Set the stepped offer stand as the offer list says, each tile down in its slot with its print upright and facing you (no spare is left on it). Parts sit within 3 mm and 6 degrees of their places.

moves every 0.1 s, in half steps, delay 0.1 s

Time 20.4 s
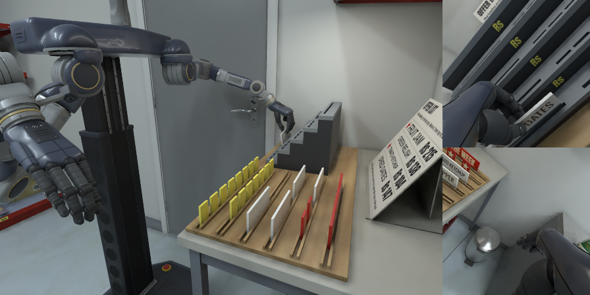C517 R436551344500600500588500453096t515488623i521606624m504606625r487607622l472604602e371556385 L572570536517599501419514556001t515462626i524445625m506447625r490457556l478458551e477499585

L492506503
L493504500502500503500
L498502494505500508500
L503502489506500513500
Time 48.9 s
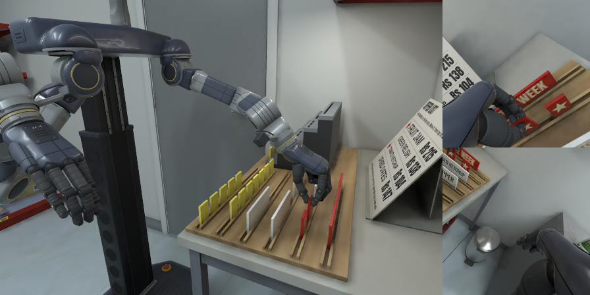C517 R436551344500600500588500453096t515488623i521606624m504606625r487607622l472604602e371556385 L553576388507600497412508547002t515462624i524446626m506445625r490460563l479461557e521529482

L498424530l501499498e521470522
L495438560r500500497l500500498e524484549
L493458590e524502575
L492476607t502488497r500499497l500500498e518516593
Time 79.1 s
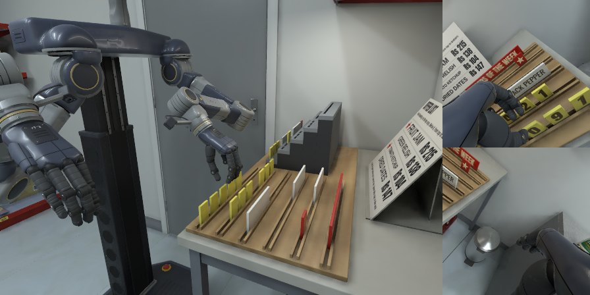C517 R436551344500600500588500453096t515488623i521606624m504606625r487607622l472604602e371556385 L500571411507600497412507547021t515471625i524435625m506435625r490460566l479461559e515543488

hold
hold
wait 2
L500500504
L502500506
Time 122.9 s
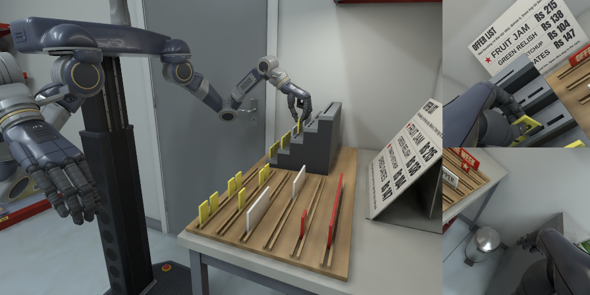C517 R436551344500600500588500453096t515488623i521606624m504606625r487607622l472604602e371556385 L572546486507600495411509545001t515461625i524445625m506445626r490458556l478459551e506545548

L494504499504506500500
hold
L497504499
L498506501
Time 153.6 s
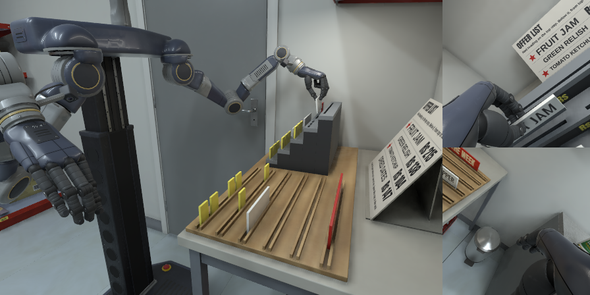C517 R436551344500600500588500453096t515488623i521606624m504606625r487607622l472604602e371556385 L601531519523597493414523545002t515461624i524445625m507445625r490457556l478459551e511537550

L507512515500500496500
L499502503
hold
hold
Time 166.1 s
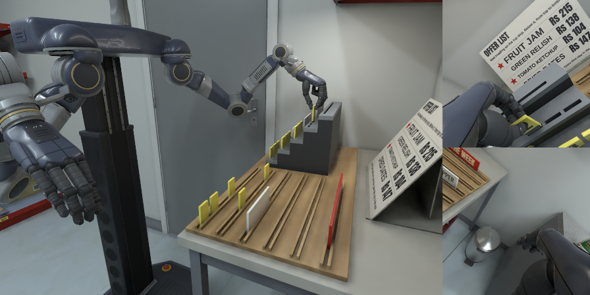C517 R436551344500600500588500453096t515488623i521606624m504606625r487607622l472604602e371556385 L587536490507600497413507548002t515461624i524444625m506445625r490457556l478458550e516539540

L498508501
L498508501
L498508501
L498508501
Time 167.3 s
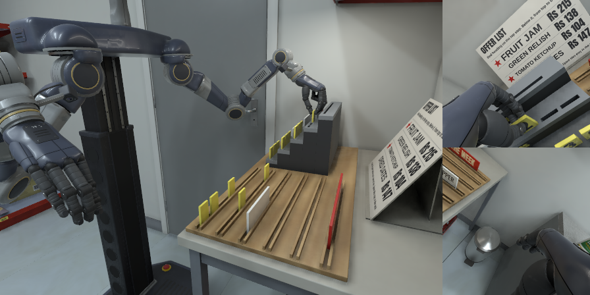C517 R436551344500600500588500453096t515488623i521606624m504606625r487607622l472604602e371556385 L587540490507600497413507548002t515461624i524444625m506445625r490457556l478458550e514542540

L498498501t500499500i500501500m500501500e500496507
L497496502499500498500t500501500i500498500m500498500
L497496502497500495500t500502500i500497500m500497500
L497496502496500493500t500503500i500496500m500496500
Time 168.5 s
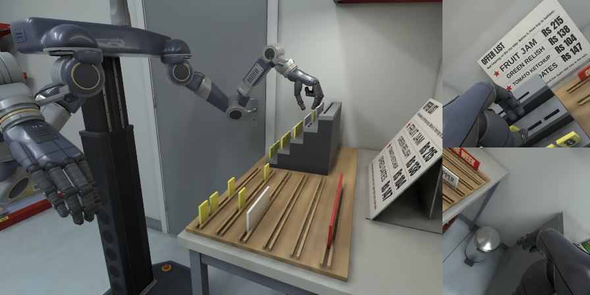C517 R436551344500600500588500453096t515488623i521606624m504606625r487607622l472604602e371556385 L577535480512599494413513548020t515471624i524435625m506436625r490460562l479461558e514543538

L423526423r500500502l500500501e498520466
L424526425r500500502e498518463
L424528425499500503500r500500502
L424528425
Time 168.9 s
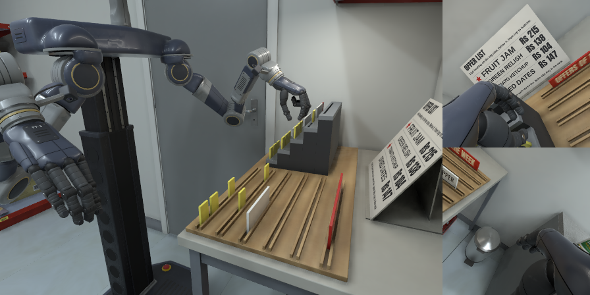C517 R436551344500600500588500453096t515488623i521606624m504606625r487607622l472604602e371556385 L560541463511599495413512547020t515471624i524435625m506436625r490460565l479461559e513548531

L424526425
L424526425501500502500e505504447
L423526423e505500445
L424526425e502502440
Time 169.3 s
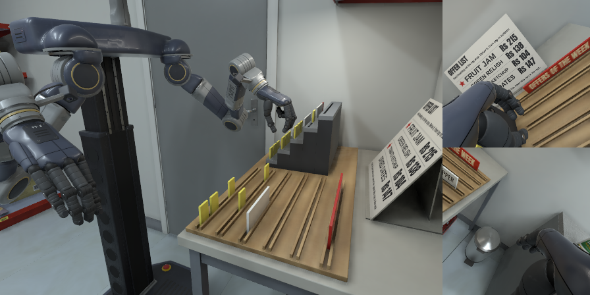C517 R436551344500600500588500453096t515488623i521606624m504606625r487607622l472604602e371556385 L544547446510599495413511547020t515471624i524435625m506436625r490460566l479461560e514550520

L423528426501502502500e499502434
L424528425e497500431
L425526427499500503500e493498429
L425524427e489496426
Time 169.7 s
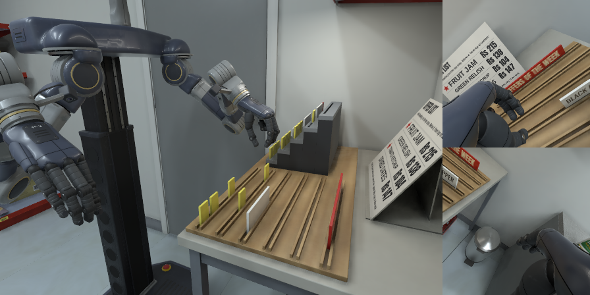C517 R436551344500600500588500453096t515488623i521606624m504606625r487607622l472604602e371556385 L527553429509600496413510548020t515471624i524435625m506436625r490460566l479461560e514551506

L423526426e485494424
L424526425e481492425
L425526427e474492424
L425526427499500503500e467490426
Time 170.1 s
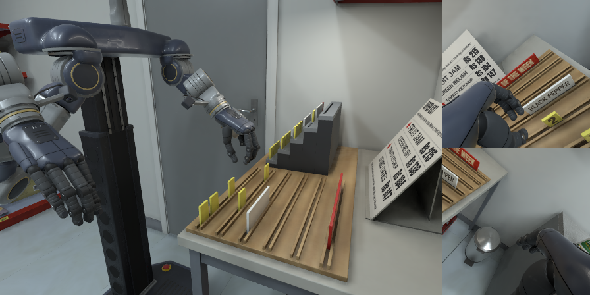C517 R436551344500600500588500453096t515488623i521606624m504606625r487607622l472604602e371556385 L510559412508600496412509548020t515471624i524435625m506436625r490460566l479461560e510549489

L426528428e464488428
L428530432e461488435
L436530439
L453528456
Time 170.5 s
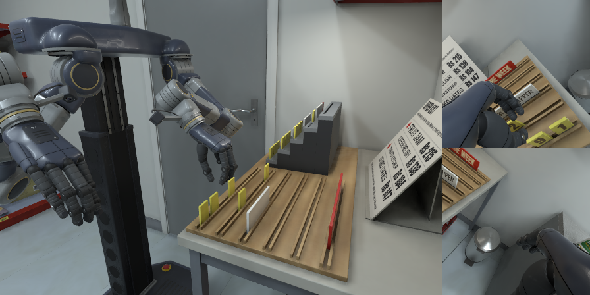C517 R436551344500600500588500453096t515488623i521606624m504606625r487607622l472604602e371556385 L494566395507600497412508547020t515471624i524435625m506436625r490460566l479461560e503547473

L472526475
L489516490
L497506499
hold
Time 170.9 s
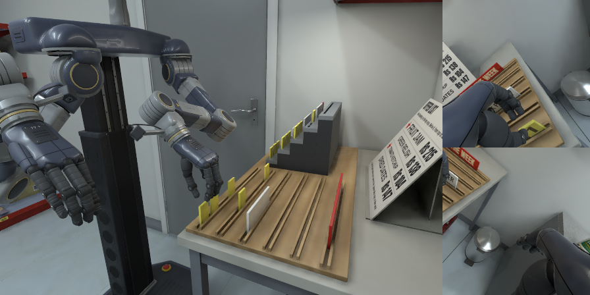C517 R436551344500600500588500453096t515488623i521606624m504606625r487607622l472604602e371556385 L487571388507600496412508547020t515471624i524435625m506436625r490460566l479461560e497547468

L498498504501500502500
hold
L499498503
hold
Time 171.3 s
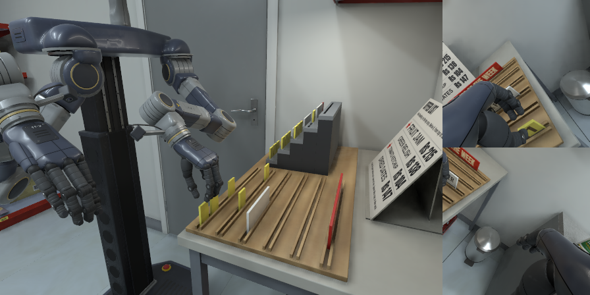C517 R436551344500600500588500453096t515488623i521606624m504606625r487607622l472604602e371556385 L487572388506600497412507547020t515471624i524435625m506436625r490460566l479461560e497547468

hold
L500498504
hold
L500500504
hold
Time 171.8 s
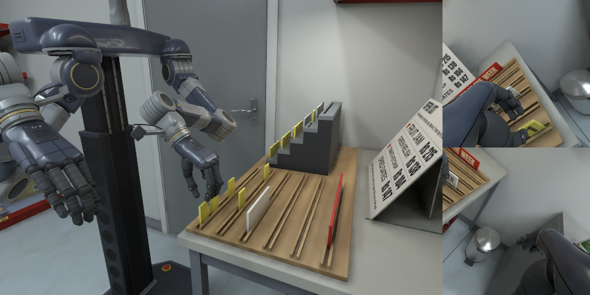C517 R436551344500600500588500453096t515488623i521606624m504606625r487607622l472604602e371556385 L487571388506600497412507547020t515471624i524435625m506436625r490460566l479461560e497547468

hold
hold
L503514501t500495500i500504500m500505500
L503528498
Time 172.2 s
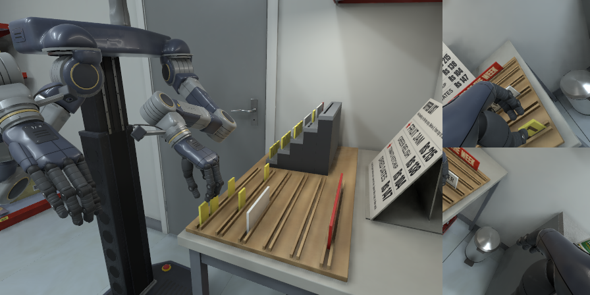C517 R436551344500600500588500453096t515488623i521606624m504606625r487607622l472604602e371556385 L488572388506600497412507548020t515471624i524436625m506436625r490460566l479461560e497547468

L503528501t500495500i500504500m500505500
L501520502t500495500i500505500m500505500
L499510503t500495500m500505500
Lt500495500i500505500m500505500
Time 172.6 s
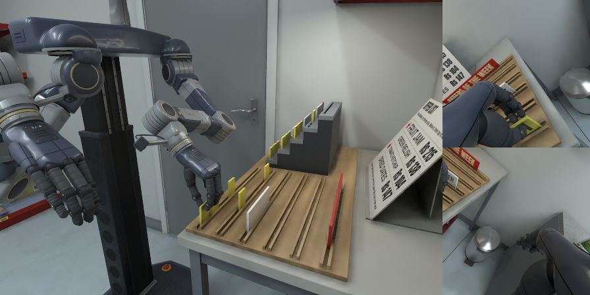C517 R436551344500600500588500453096t515488623i521606624m504606625r487607622l472604602e371556385 L488578388506600497412507547007t515464625i524442625m507443625r490460566l479461560e497549470

Lt500499500i500505500m500503500
L499500503t500500499i500505500m500500499
L499500503t500494498i499501499m500502498
Lt501489497i499501499m499504499r500500498l500499498
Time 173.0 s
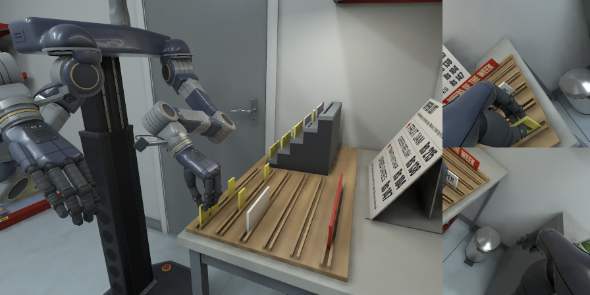C517 R436551344500600500588500453096t515488623i521606624m504606625r487607622l472604602e371556385 L488578388506600497412507547004t515464625i524446626m507445625r490460566l479461560e497549470

L499494503t502485496i498503498m499506498r500500497l501500497
L499472503i499506498m499507497r500500497l501500497
L499444503t501488496r500500497l501499497e511476484
L504422510r500500497l501500498e516466480
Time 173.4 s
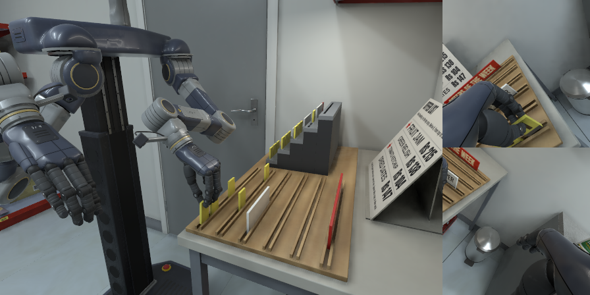C517 R436551344500600500588500453096t515488623i521606624m504606625r487607622l472604602e371556385 L488574388506600497412507548002t515461625i524444626m506445626r490460563l479461557e497548469

L512412519r500500497l500500498e521466484
L531420537r500500497l500500498e529476505
L551434555e539488528
L564452568r500499497l500499498e543498546
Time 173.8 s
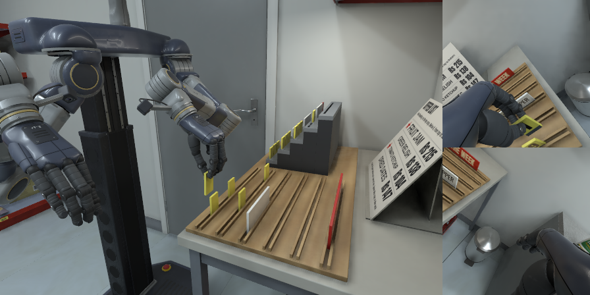C517 R436551344500600500588500453096t515488623i521606624m504606625r487607622l472604602e371556385 L493557393506600496412507548001t515461625i524445626m506445626r490460559l479460554e502542467

L571466576e543506560
L573472579
L573472579r499499499l500499499
L573474579
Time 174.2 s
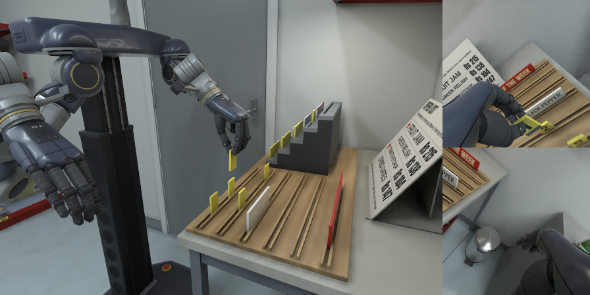C517 R436551344500600500588500453096t515488623i521606624m504606625r487607622l472604602e371556385 L509549409506600496412507548001t515461625i524445626m506445626r490459557l479459552e511543480

L573474579e529504572
L573472579r500498499e526500571
L575472578e519500571
L573472579e513500570
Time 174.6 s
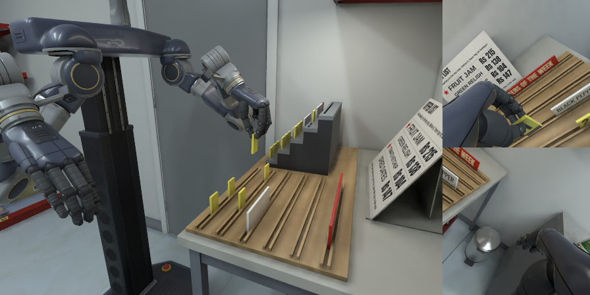C517 R436551344500600500588500453096t515488623i521606624m504606625r487607622l472604602e371556385 L525543426506600496412507548001t515461625i524445626m506445626r490457556l478459551e517544496

L573472579e511498566
L573472579501498497500e509498563
L576472580e505496561
L576474580e502496560
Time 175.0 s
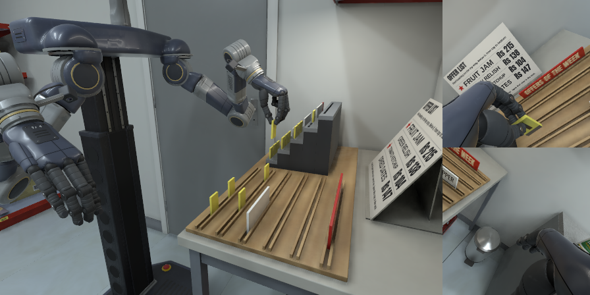C517 R436551344500600500588500453096t515488623i521606624m504606625r487607622l472604602e371556385 L542537443507600496412508547001t515461625i524445626m506445626r490457556l478459551e519544510

L575476578e501494554
L575480578e499492550
L577482577e499490548
L580488577
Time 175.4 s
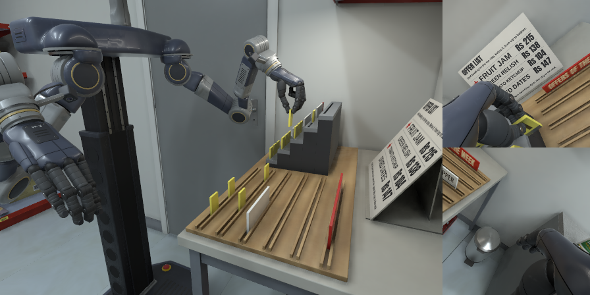C517 R436551344500600500588500453096t515488623i521606624m504606625r487607622l472604602e371556385 L559533460507600497412508547001t515461625i524445626m506445625r490457556l478459551e519542522

L580492575
L577498570499500498500
L570506562
L548516546
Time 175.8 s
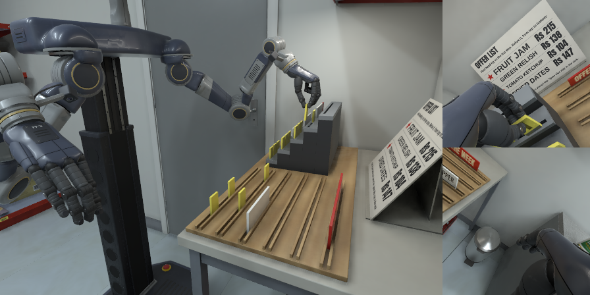C517 R436551344500600500588500453096t515488623i521606624m504606625r487607622l472604602e371556385 L577532476507600496412508547001t515461625i524445626m506445625r490457556l478459551e519540530

L527520528
L510514512t500489496m500508496
hold
hold
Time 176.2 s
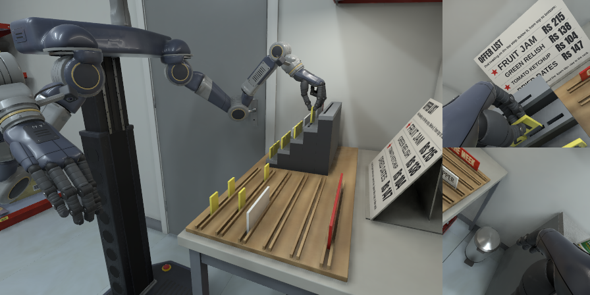C517 R436551344500600500588500453096t515488623i521606624m504606625r487607622l472604602e371556385 L582535481507600496412508547002t515462625i524445625m507445625r490457556l478459551e517541533

hold
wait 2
L497498499
L496498498
hold
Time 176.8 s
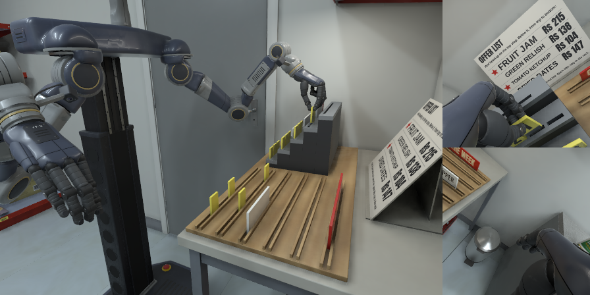C517 R436551344500600500588500453096t515488623i521606624m504606625r487607622l472604602e371556385 L582535481507600496412508547002t515462625i524445625m507446625r490457556l478459551e517542533

hold
hold
hold
L497502502502502499500
L497504502
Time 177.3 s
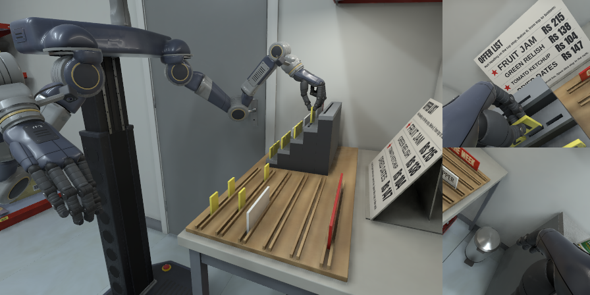C517 R436551344500600500588500453096t515488623i521606624m504606625r487607622l472604602e371556385 L582535480507600496412508547002t515462625i524445625m507446625r490457556l478459551e517542533

L497504502502502499500
L498504501
L498504501
L498506501
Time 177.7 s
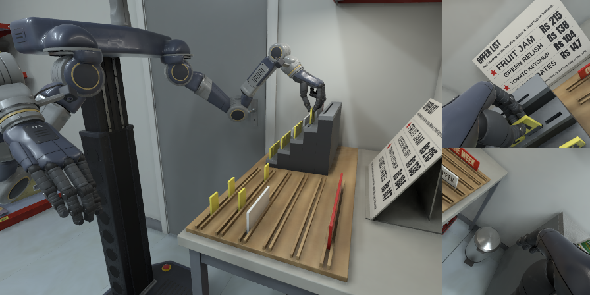C517 R436551344500600500588500453096t515488623i521606624m504606625r487607622l472604602e371556385 L582536481508600498413508549002t515462625i524445625m507446625r490457556l478459551e517542533

L498508501
L498510501
L498510501
L497510502
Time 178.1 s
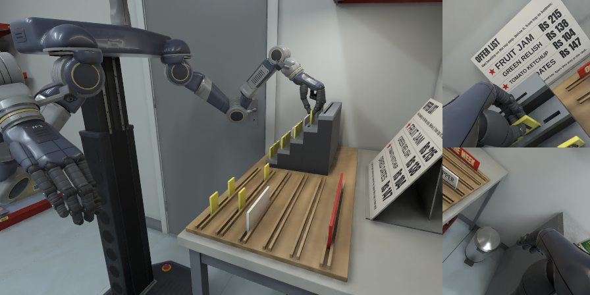C517 R436551344500600500588500453096t515488623i521606624m504606625r487607622l472604602e371556385 L582538480508600497413508549002t515462625i524445625m507446625r490457556l478459551e516544533

L497510502
L498506501
hold
hold
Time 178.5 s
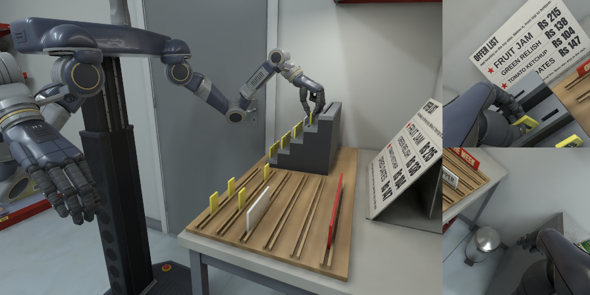C517 R436551344500600500588500453096t515488623i521606624m504606625r487607622l472604602e371556385 L582540481508600497413508549001t515462625i524445625m507446625r490457556l478459551e515545533

Lt500494498i499503499m499504498
Lt500499500i500500501m500501500
L499498503499500498500t500501500i500498500m500498500e498498508
L498496504498500497500t500502500i500497500m500497500
L495496503496500493500t500504499i500496499m500496499
L495492503496500493500t500507500i500493500m500492500r500501502l500501502
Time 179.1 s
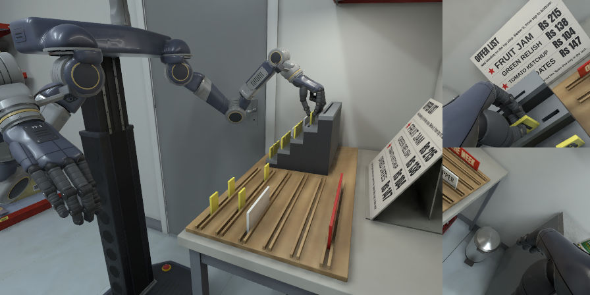C517 R436551344500600500588500453096t515488623i521606624m504606625r487607622l472604602e371556385 L582540481509600497413510549006t515464625i524443626m507444625r490457556l478459551e515545534

L493476500i500493500r500504504l500501504
L486460492t500504500r500501505l500501503
L462460474r500501503l501501505
L438472458r500500502
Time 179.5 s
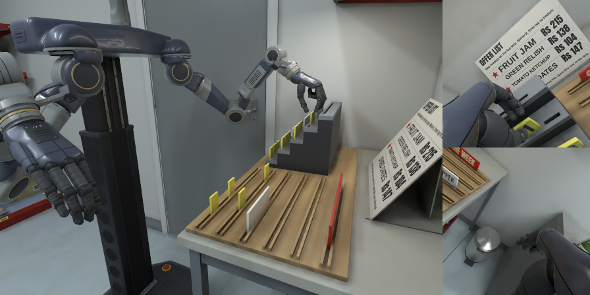C517 R436551344500600500588500453096t515488623i521606624m504606625r487607622l472604602e371556385 L580535480512599495413513548020t515470625i524436626m507436625r490459560l478460554e515544534

L421490446499500503500r500500502l501501504
L414508443r500500502l500500502
L415532445502500503500r500500502e488524477
L422550448502500503500r500500502e478534481
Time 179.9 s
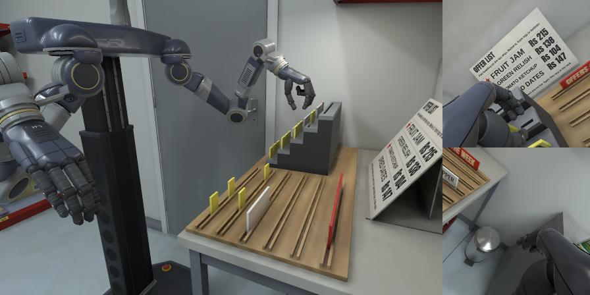C517 R436551344500600500588500453096t515488623i521606624m504606625r487607622l472604602e371556385 L565533469511599495413513548021t515471624i524435626m507436625r490459563l479461559e516545529

L431566454r500500502e465546482
L436576458499500503500r500500502e454552484
L442582464500500504500e445554487
L447586465e438552492
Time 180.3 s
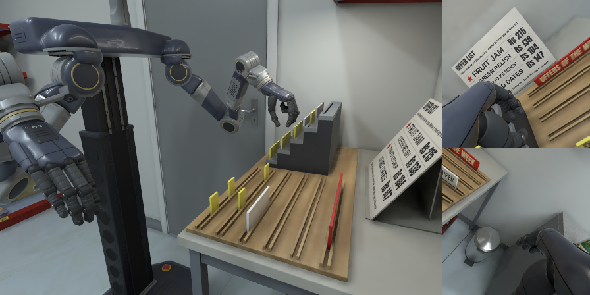C517 R436551344500600500588500453096t515488623i521606624m504606625r487607622l472604602e371556385 L549547458510599496413511548021t515471624i524435626m507436625r490459565l478461559e509555525

L451586467499500503500
L457580473
L470564483501500502500
L483546492501500502500
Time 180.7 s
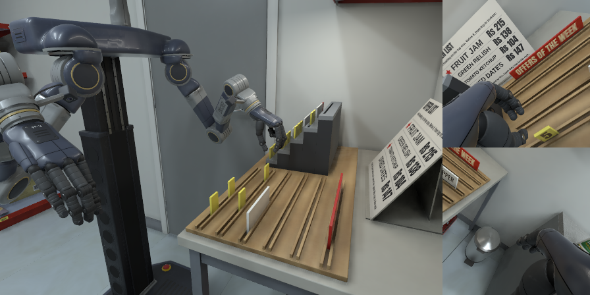C517 R436551344500600500588500453096t515488623i521606624m504606625r487607622l472604602e371556385 L539565451508600496413509548021t515471624i524435626m507436625r490459566l478461559e494566523

L493524497
hold
hold
hold
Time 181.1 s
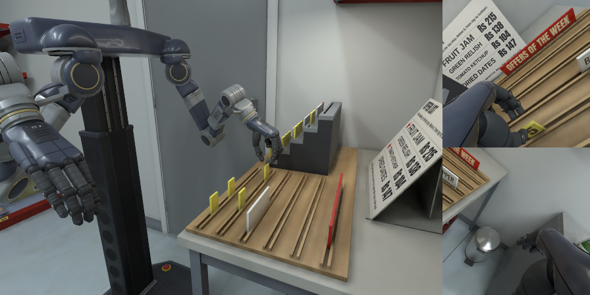C517 R436551344500600500588500453096t515488623i521606624m504606625r487607622l472604602e371556385 L536572449507600496412508548021t515471624i524435626m507436625r490459566l478461559e488568523

hold
hold
hold
L500500504
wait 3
L498514501t500495500i500506500m500505500
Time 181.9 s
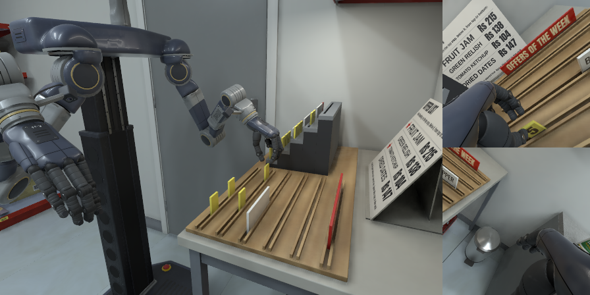C517 R436551344500600500588500453096t515488623i521606624m504606625r487607622l472604602e371556385 L537572449507600496413508548021t515471624i524435626m507436625r490459566l478461559e488569523

L498530501501498502500
L499530503t500495500i500506500m500505500
L501522502t500496500i500506500m500506500
Lt500496500i500506500m500505500e493502504
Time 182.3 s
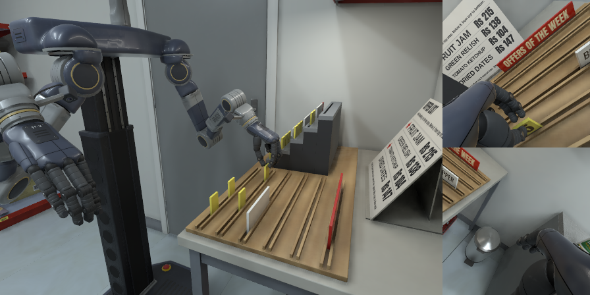C517 R436551344500600500588500453096t515488623i521606624m504606625r487607622l472604602e371556385 L537576449506600497412507547011t515466624i524441626m507441625r490459566l478461559e484570523

Lt500496500i499507500m500506500
Lt500499500i499504500m500503500
Lt501495498i499503498m499502498
Lt501490496i499504497m499503497r500500497l501500498
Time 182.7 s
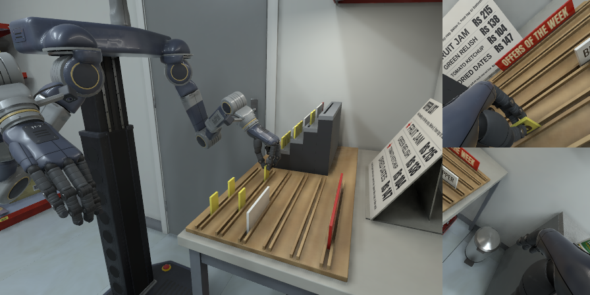C517 R436551344500600500588500453096t515488623i521606624m504606625r487607622l472604602e371556385 L537578449506600497412507547004t515465625i524446627m507446626r490459566l478461559e484570524

Lt501486495m499504497
L499496503i499504497r500500497l501500497
L498476504i498506497m500505498r500500497
L499452503499502498500t501489497i498507498r500500497l500500498
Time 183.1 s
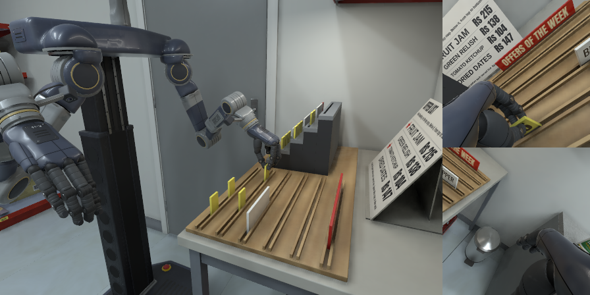C517 R436551344500600500588500453096t515488623i521606624m504606625r487607622l472604602e371556385 L537578449506600497412507547002t515463624i524446625m506446625r490459563l479461557e484570524

L506426506r500500497l500500498
L516408514e588454494
L532406520r500499497l500499498e589444496
L546412528e574444498
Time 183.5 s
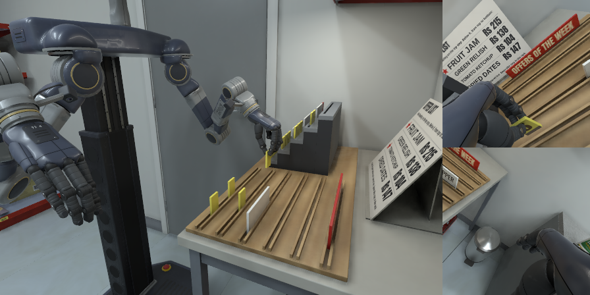C517 R436551344500600500588500453096t515488623i521606624m504606625r487607622l472604602e371556385 L538563450507600497412508548002t515463624i524446626m507446625r490460560l479460554e497564523

L556422533l500499498e561446504
L563428536r499499498l500499498
L568432540500498500500
L569436542
